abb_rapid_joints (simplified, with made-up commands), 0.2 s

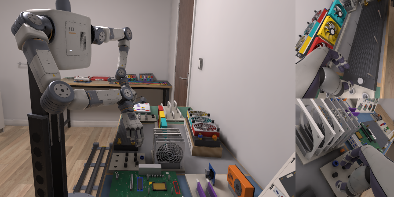R joints 40 17 -80 92 7 -98 109, 488 -58 877, 1 0 -100, 80 -60 1, 36, tips 15 21 124, 24 72 126, 6 72 125, -10 40 66, -22 39 59. L joints -8 97 -67 131 -46 -27 110, 235 345 920, 0 0 -100, -91 42 0, 28, tips 15 -25 124, 24 -68 126, 6 -68 125, -10 -40 66, -21 -39 59. Torso joints 861. Base. Camera 888 -906 1299, -37 90 -22, 92 39 3
T_ROB_R: MoveAbsJ [40.2,17.2,-79.8,92.4,7.3,-97.7,108.6], v10, fine, tool0;
T_ROB_R: g_MoveTo 36.4;
T_ROB_R: Set_thumb [14.6,20.8,124.1];
T_ROB_R: Set_index [23.7,72.1,125.5];
T_ROB_R: Set_middle [6.3,72.2,124.9];
T_ROB_R: Set_ring [-10.0,40.3,66.1];
T_ROB_R: Set_little [-21.7,39.2,59.3];
T_ROB_L: MoveAbsJ [-7.8,97.2,-66.6,130.6,-46.0,-26.9,110.2], v10, fine, tool0;
T_ROB_L: g_MoveTo 28.2;
T_ROB_L: Set_thumb [15.2,-25.1,124.4];
T_ROB_L: Set_index [23.5,-68.1,125.7];
T_ROB_L: Set_middle [6.2,-68.4,125.4];
T_ROB_L: Set_ring [-9.9,-40.1,66.1];
T_ROB_L: Set_little [-21.3,-39.0,59.5];
Set_torso [860.6];
Set_base [0.0,0.0,0.0];

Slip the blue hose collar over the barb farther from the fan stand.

T_ROB_R: MoveAbsJ [40.6,14.1,-77.1,85.3,8.3,-99.2,112.6], v150, fine, tool0;
T_ROB_R: g_MoveTo 36.2;
T_ROB_R: Set_thumb [14.6,20.6,124.2];
T_ROB_R: Set_index [23.8,72.5,125.5];
T_ROB_R: Set_middle [6.4,72.2,125.0];
T_ROB_R: Set_ring [-9.9,40.4,65.9];
T_ROB_R: Set_little [-21.5,39.3,59.2];
T_ROB_L: MoveAbsJ [-7.8,97.1,-66.6,130.5,-46.1,-26.9,110.2], v10, fine, tool0;
T_ROB_L: g_MoveTo 27.9;
T_ROB_L: Set_thumb [15.0,-24.7,124.3];
T_ROB_L: Set_index [23.5,-68.2,125.7];
T_ROB_L: Set_middle [6.1,-68.7,125.4];
T_ROB_L: Set_ring [-9.9,-40.0,65.7];
T_ROB_L: Set_little [-20.7,-39.3,59.0];
Set_base [0.0,-0.1,0.0];
